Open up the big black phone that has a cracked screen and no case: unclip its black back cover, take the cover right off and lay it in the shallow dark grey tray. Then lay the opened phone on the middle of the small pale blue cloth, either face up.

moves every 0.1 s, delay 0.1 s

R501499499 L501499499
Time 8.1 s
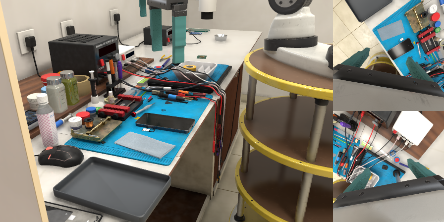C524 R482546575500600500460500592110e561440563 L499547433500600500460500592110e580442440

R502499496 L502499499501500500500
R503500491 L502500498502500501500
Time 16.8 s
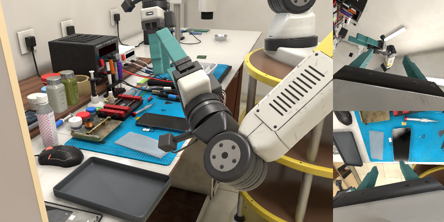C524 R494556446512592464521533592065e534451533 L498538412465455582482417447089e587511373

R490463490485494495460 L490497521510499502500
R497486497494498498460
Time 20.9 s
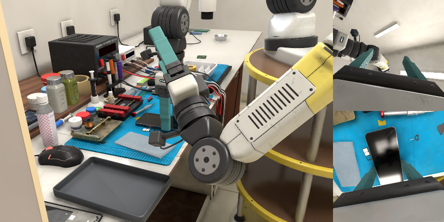C524 R501599453500600500536500593075e532462499 L496537417465447577484422440089e585515374

R501500501500500500490
hold
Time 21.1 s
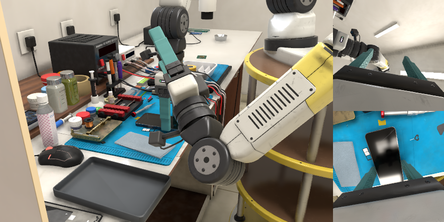C524 R501599453500600500536500593075e532462499 L496537417465447577484422440089e585515374

hold
hold
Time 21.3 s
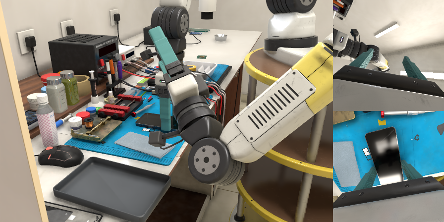C524 R502599453500600500536500593075e532462499 L496537417465447577484422440089e585515374

hold
hold
R500496501
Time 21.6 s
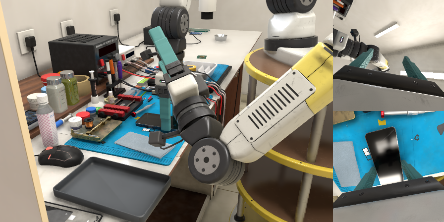C524 R502599453500600500536500593075e532462499 L496537417465447577484422440089e585515374

R500492501 L501499501501500500500
R500484500 L501499501502500501500
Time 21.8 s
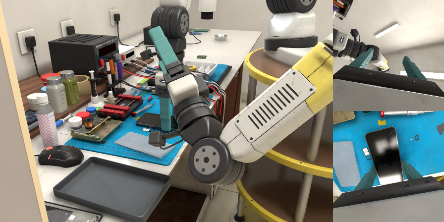C524 R501599453500600500536500593075e532461500 L495537417465447577484422440089e585515374

R500477500499500500500 L501499501502500501500
R498469499497499499500 L500498501502499501500
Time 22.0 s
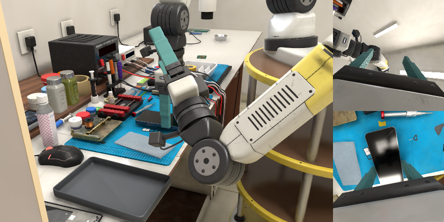C524 R501595453500600500536500593075e534458501 L496537417466445576485423438089e584516374

R496462498494497498500 L501498501503499501500
R494454496488495497500e499487542 L501499501503500500500
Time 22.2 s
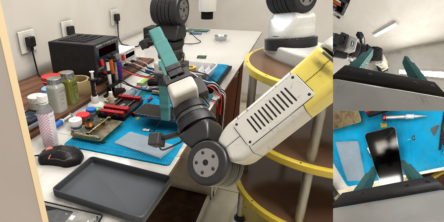C524 R501588452501600497535503594075e535455507 L495537417466444575486424437089e584517374

R493448493483493495500 L500499502503500500500
R490444491481492494500 L499500505503499501500
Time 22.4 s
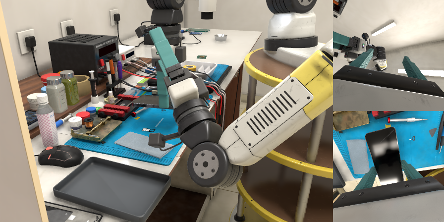C524 R499577451504599487531511594075e535452518 L496537416466442574486425435089e584518374

R487442489480491494500 L497501508503499501500
R485441487479491494500 L494499513503500501500
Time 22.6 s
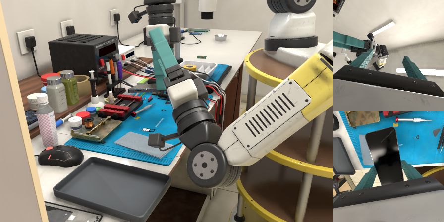C524 R497565448509596474526523594075e535451528 L495537418465440572487427433089e584519374

R483441486478491494500 L492494517503500501500
R483443484478491494500e483519530 L492490519
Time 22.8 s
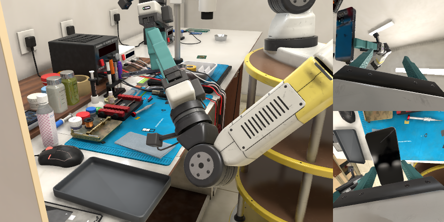C524 R494552445515590460521537591075e533452536 L493537421466438571487429431089e582520375

R484446483479492494500e479524523 L492487519502500500500
R486455483479492494500 L492486518502500500500
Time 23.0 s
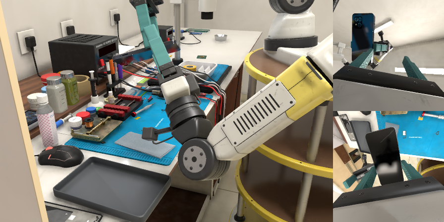C524 R490540442522582448517550585075e530457541 L491535425466437570488429430089e580519376

R490464484481492495500 L494487515
R495476486485494496500 L496490511
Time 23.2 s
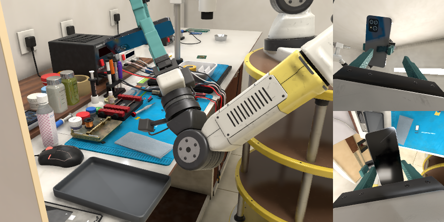C524 R487531438529573438514561578075e526462543 L489532428466436569488431429089e579517377

R500487489490497498500 L498494507500500501500
R502494494 L500497503
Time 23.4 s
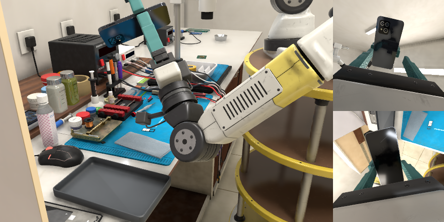C524 R486527435533566432513568572075e523465544 L488530430466436569488431429089e579517377

hold
hold
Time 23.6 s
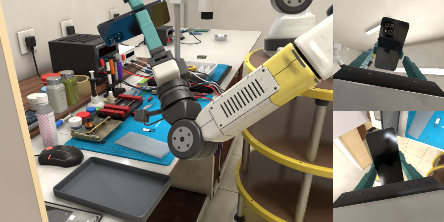C524 R486526434534564431513569571075e523465544 L488530431467436569488431429089e579517378

R501499501 L501499501
hold
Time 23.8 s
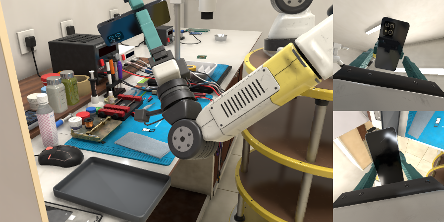C524 R486526434534564431513569571075e523465544 L488530431466436569488431429089e579517378

L499496504500500499500
L497493507
R501499501499499500500 L497492508
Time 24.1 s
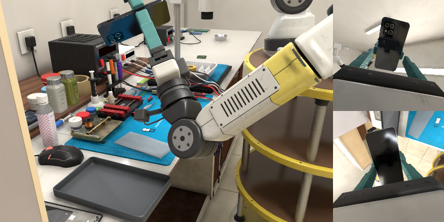C524 R486526434534564431513569571075e523465544 L488529432466436569487431429089e578516378

L497493507
R501499501500500500500 L498495505
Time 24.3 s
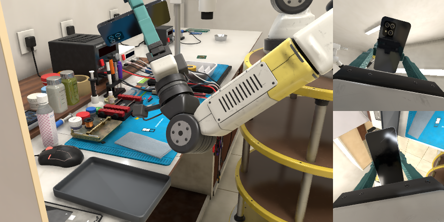C524 R486527434534564431512570571075e523466544 L487527433466436569487431429089e578515378

L500497503
L501499502
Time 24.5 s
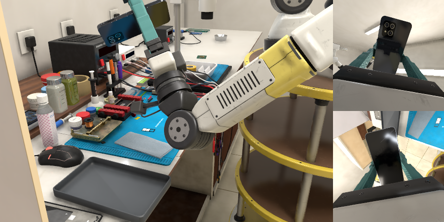C524 R486527434534564431512570571075e523466544 L486526434466436569487431429089e578514378

hold
L501499501500500500460
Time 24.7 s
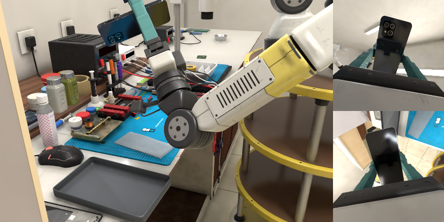C524 R486526434534564431512569571075e523466544 L486526434466436569487431429089e578514378

L501499501500500500460
L502499500500500500460
R501499500
hold
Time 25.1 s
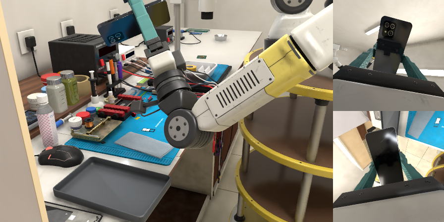C524 R486527434534564431512569571075e523466544 L486526434466436569487431429086e578514378

L501499501500500500460
L501499501500500500490
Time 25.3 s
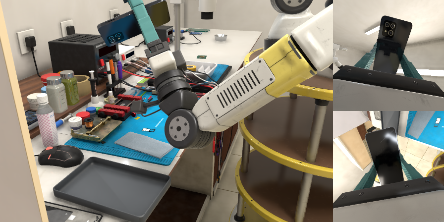C524 R486527434534564431512569571075e523466544 L486526434466436569487431429075e578514378

L501499501500500500490
L501499501500500500490
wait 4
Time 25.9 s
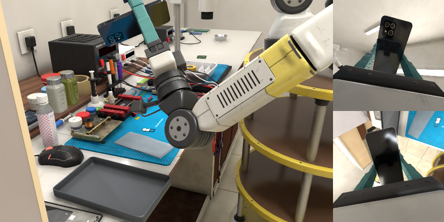C524 R486527434534564431512569571075e523466544 L486526434466436569487431429075e578514378

L502501498
L503504496
L504506493
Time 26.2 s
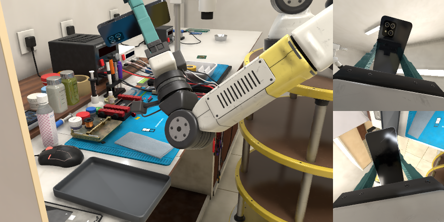C524 R486527434534564431512569571075e523466544 L487527434466436569487431429075e578515378

L506508491
L507511488
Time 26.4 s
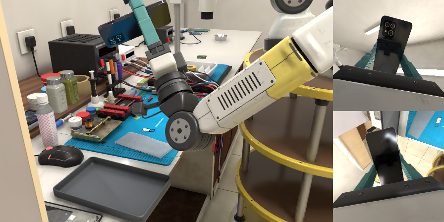C524 R487528433534564431512569571075e523466544 L487527433466436569487431429075e578515378

L508515484
L508517482
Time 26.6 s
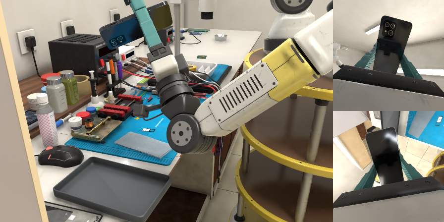C524 R487528433534564431513569571075e523466544 L488530430466436569487431429075e579517377

L508513486
L504505495
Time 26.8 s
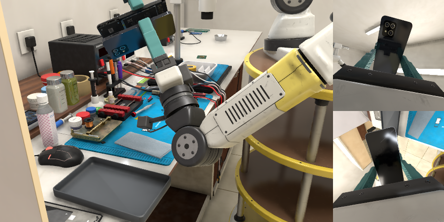C524 R486526434534564431512570571075e523466544 L490533427466436569487431429075e580519376

L502501498
hold
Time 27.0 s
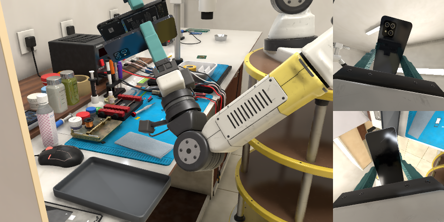C524 R486526434534564431512569571075e523466544 L490534426466436569487431429075e580519376

hold
L501499499498500500500
L502500498496499500500
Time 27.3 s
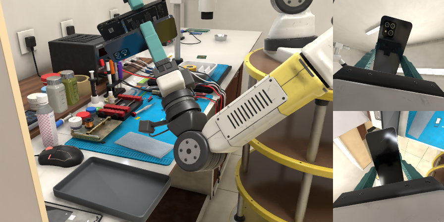C524 R486527434534564431512569571075e523466544 L490534426466437569487430430075e580519376

R501499501501501500500 L503501495492497500500
R501499501502501500500 L504502491488496500500
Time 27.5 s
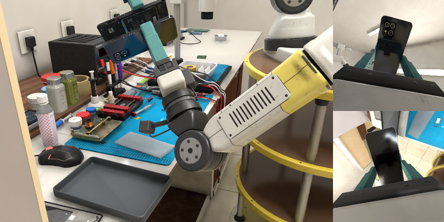C524 R486527434534564431513569571075e523465544 L491534425464440572489427433075e582517376

R501499501503502501500 L503504487483496501500
R500500502505504501500 L501507484479495501500
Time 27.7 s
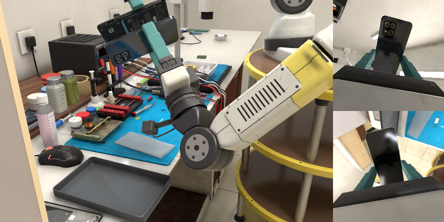C524 R486527434533566432513567573075e524464543 L491535422462449577491419442075e584512375

R499501503507505501500 L499510481476494501500
R499502504508505502500 L497512478473495501500
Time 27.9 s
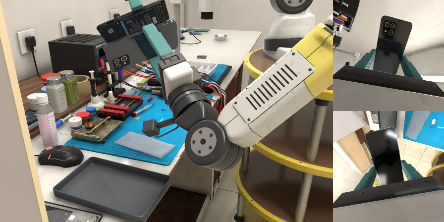C524 R486527435530570435516564575075e526462542 L491538418459463583494410457075e586506375

R499508504509505502500 L494514478471496502500
R500513503510506502500 L492516479470497502500
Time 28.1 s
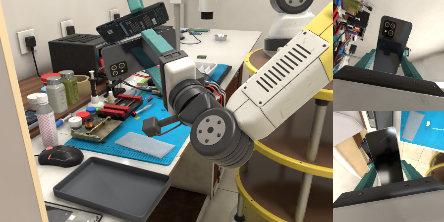C524 R485529435526574439518559579075e528459540 L489541413456481588496403478075e586500376

R501519501510507502500 L491518480470499502500
R503522499510507502500 L491518480470500502500
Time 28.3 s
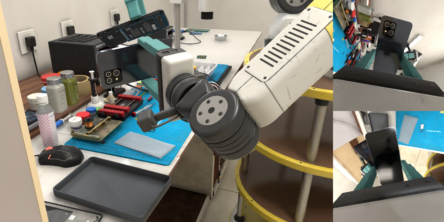C524 R485533435522579443522553582075e529457537 L487545408456501590498400500075e585496378

R504525498510506502500 L491519480470502502500
R504526496510506502500 L491520480470503502500
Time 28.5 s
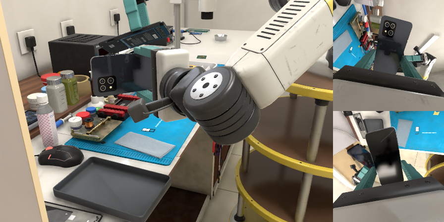C524 R486539435519584449525546585075e530456533 L485549403457520588500403522075e582492381

R504527496510507502500 L490522482471504502500
R504526496510507502500 L490522482471506501500
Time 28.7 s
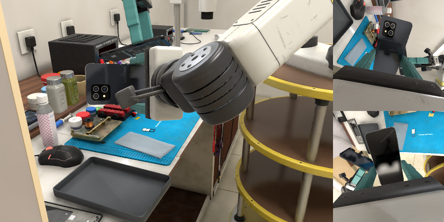C524 R487545433515588454529540587075e530455528 L483554399459538583502410543075e579490384

R505526496511506502500 L491523483471507501500
R505526496511506502500 L492523483471508500500
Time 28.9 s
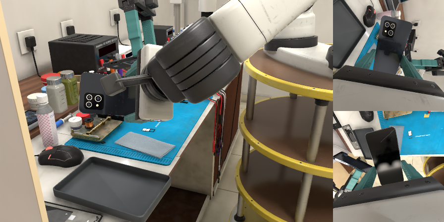C524 R488551432512591461533533588075e531455523 L481560395463555575506421561075e576488387

R504526496510506503500 L493524484472509499500
R504526497510506503500e498507474 L493524485472511498500
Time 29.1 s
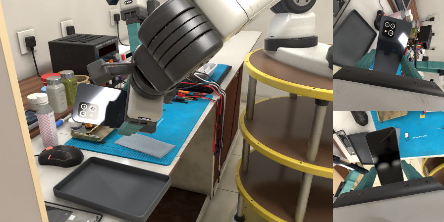C524 R488557431509594468536527589075e531456517 L479565391468570564510435576075e571487391

R504526497510507502500 L493526485472512497500
R504526497510507502500 L494526487473512496500
